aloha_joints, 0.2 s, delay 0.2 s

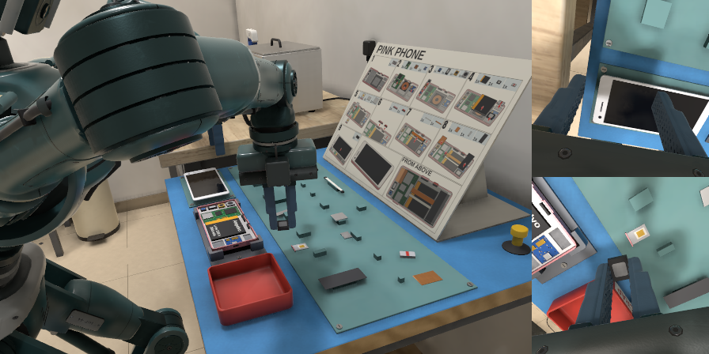R joints 126 51 -122 119 -73 77 -12, 392 -216 63, 1 -1 -100, 95 -31 1, 17. L joints 133 40 -127 122 -65 70 66, 370 163 74, 0 0 -100, -1 -100 0, 66. Torso joints 264. Base. Camera 222 -735 376, 26 88 -40, 95 -31 -9
[2.328, 0.695, -2.213, 2.121, -1.129, 1.220, 1.150, 0.60, 2.205, 0.886, -2.138, 2.074, -1.266, 1.350, -0.214, 0.16, 0.264, 0.000, 0.000, 0.000]

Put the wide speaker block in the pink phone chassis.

[2.329, 0.696, -2.213, 2.120, -1.128, 1.220, 1.150, 0.60, 2.208, 0.867, -2.087, 2.353, -1.288, 1.299, -0.149, 0.11, 0.264, 0.000, 0.000, 0.000]
